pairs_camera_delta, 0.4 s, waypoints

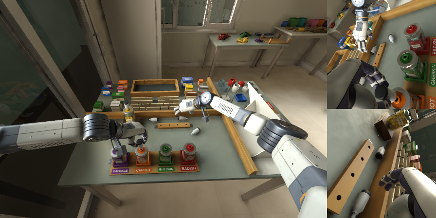R 131 26 848, 0 34 94, -100 -4 2, 74, tips 15 2 124, 24 92 125, 6 92 125, -10 40 66, -21 39 60. L -106 147 570, 3 69 72, -74 50 -45, 17, tips 14 -31 124, 24 -64 125, 6 -63 124, -10 -43 56, -22 -42 51. Base. Camera 699, 0 -70 -72

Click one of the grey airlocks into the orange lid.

R: position x=+0 y=+0 z=+0 grip=+1 thumb thumb_x=+0 thumb_y=+0 thumb_z=+0 index index_x=+0 index_y=+0 index_z=+0 middle middle_x=+0 middle_y=+0 middle_z=+0 ring ring_x=+0 ring_y=+0 ring_z=+0 little little_x=+0 little_y=+0 little_z=+0 | L: position x=+0 y=+6 z=+6 grip=-15 thumb thumb_x=+1 thumb_y=-14 thumb_z=-4 index index_x=-1 index_y=+8 index_z=-2 middle middle_x=+0 middle_y=+6 middle_z=-2 ring ring_x=+0 ring_y=+0 ring_z=+0 little little_x=+0 little_y=+0 little_z=+0 | base forward=+0 left=+0 turn_left=+0.0
